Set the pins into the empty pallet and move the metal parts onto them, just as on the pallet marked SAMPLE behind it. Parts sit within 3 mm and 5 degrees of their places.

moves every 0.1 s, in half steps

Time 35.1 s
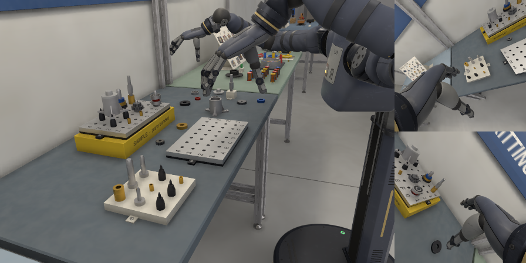C523 R482557597469594516405469495096t515488623i521606624m504606625r487607622l472604602e581551633 L517543414500600500599500488096t515512623i521394624m504394625r487393622l472396602e603529373

R543532515482516468500e506504503
R539526510484512474500e506504503
R532518509488510478500
R524514505491506484500
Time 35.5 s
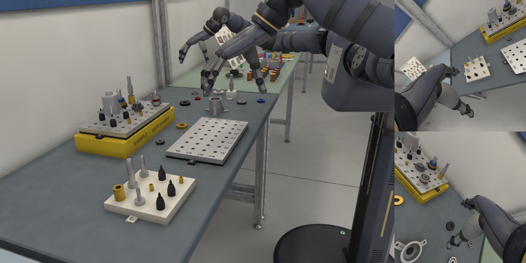C523 R493564600494600503401494510096t515488623i521606624m504606625r487607622l472604602e582552634 L517543414500600500599500488096t515512623i521394624m504394625r487393622l472396602e603529373

R515508502493504490500
R508504500496502493500
hold
hold
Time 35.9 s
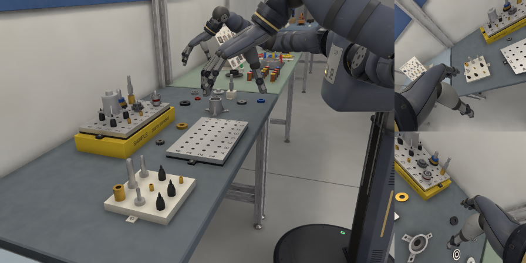C523 R495565600500600500401500512096t515488623i521606624m504606625r487607622l472604602e583552634 L517543414500600500599500488096t515512623i521394624m504394625r487393622l472396602e603529373

R500500500
hold
Li501500500r500513502l500503502
Li502500500m501500500r501546492l502524507
Li502500500m502500500r502561468l506556494
